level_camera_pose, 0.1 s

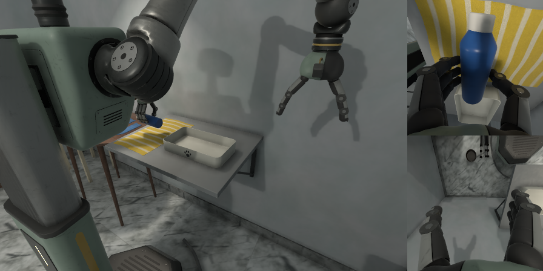R 279 192 501, 0 100 0, -88 0 47, 126, tips 0 -75 145, 23 74 147, 0 74 147, -23 74 147. L -312 424 1036, 3 99 -14, 54 10 84, 49, tips 0 34 144, 23 -33 146, 0 -33 146, -23 -33 146. Base. Camera 1338, -1 46 89, 100 2 0
R570548375500600500412500547126t500500500i500500500m500500500r500500500 L422606509503599486554510584049t500500500i500500500m500500500r500500500 B500500500

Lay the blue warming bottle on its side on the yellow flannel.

L420615508502599484554513583035t500475492i500514497m500514497r500515497
